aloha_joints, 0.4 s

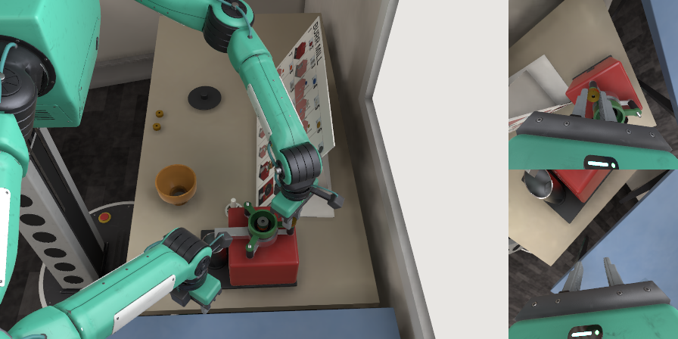R joints 66 83 -104 127 -118 63 -3, 352 -407 922, 0 -1 -100, 81 -58 0, 41. L joints 72 -16 -97 52 -103 78 -150, 565 -219 929, -1 0 -100, -66 -75 0, 22. Torso joints 781. Base. Camera 457 -802 1887, 2 61 -79, 100 -3 0
[1.248, -0.287, -1.699, 0.909, -1.793, 1.360, -2.625, 0.20, 1.145, 1.442, -1.812, 2.212, -2.062, 1.097, -0.051, 0.37, 0.781, 0.000, 0.000, 0.000]

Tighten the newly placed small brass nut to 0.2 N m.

[1.238, -0.283, -1.682, 0.910, -1.810, 1.361, -2.215, 0.30, 1.145, 1.442, -1.812, 2.212, -2.063, 1.098, -0.050, 0.37, 0.781, 0.000, 0.000, 0.000]
